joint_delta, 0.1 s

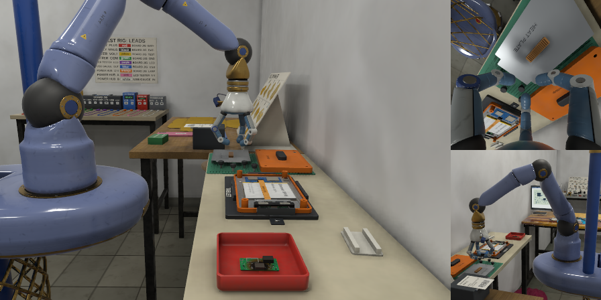R joints -60 28 -35 103 19 55 7, 442 240 860, 0 0 -100, 99 17 0, 36, tips 0 -27 133, 22 13 133, -22 13 133. Torso joints 425. Base. Camera 398 -673 1047, 1 98 -22, 100 -1 1

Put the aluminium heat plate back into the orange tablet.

R464533499473527496619495t500497501i496498498m504498498 B500500500
